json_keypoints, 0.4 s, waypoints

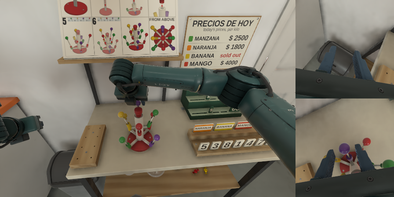R 538 3 181, 50 -15 -85, -21 -98 5, 43. L 475 404 138, 70 29 -65, 38 -92 0, 37. Base. Head -5 35. Camera 117 -7 495, 81 -7 -58, -8 -100 0
{"right": {"points": [478.1, 21.4, 283.6, 544.3, 33.8, 179.3, 530.7, -28.1, 182.7]}, "left": {"points": [391.0, 369.5, 215.9, 486.2, 378.2, 137.9, 464.4, 430.7, 137.9]}, "base": [0.0, 0.0, 0.000], "head": [-0.083, 0.614]}

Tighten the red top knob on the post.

{"right": {"points": [462.1, 10.0, 367.1, 491.2, 33.9, 247.8, 460.8, -29.6, 248.5]}, "left": {"points": [390.9, 369.7, 215.8, 486.1, 378.4, 137.9, 464.3, 430.8, 137.8]}, "base": [-0.1, -0.1, 0.000]}
